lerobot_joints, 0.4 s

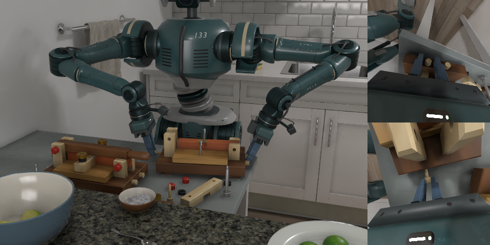R joints 84 32 -104 114 -97 63 -17, 356 -35 31, -5 25 -97, 98 19 -1, 14. L joints 43 90 -70 131 88 -52 -43, 296 278 30, 6 -38 -92, 98 19 -1, 28. Torso joints 406. Base. Camera 1507 474 543, -90 -31 -31, -32 95 -1
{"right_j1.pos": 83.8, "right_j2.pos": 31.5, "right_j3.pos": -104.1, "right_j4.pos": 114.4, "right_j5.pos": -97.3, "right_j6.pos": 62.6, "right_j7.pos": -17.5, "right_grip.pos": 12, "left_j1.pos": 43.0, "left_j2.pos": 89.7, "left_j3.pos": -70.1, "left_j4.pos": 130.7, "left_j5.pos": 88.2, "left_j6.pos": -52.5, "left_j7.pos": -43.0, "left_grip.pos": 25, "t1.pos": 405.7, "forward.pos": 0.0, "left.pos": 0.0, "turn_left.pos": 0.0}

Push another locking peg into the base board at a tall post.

{"right_j1.pos": 83.3, "right_j2.pos": 28.4, "right_j3.pos": -103.6, "right_j4.pos": 113.3, "right_j5.pos": -97.7, "right_j6.pos": 62.4, "right_j7.pos": -15.4, "right_grip.pos": 0, "left_j1.pos": 42.8, "left_j2.pos": 89.8, "left_j3.pos": -70.2, "left_j4.pos": 130.7, "left_j5.pos": 88.4, "left_j6.pos": -51.7, "left_j7.pos": -43.3, "left_grip.pos": 25, "t1.pos": 405.7, "forward.pos": 0.0, "left.pos": -0.1, "turn_left.pos": 0.0}
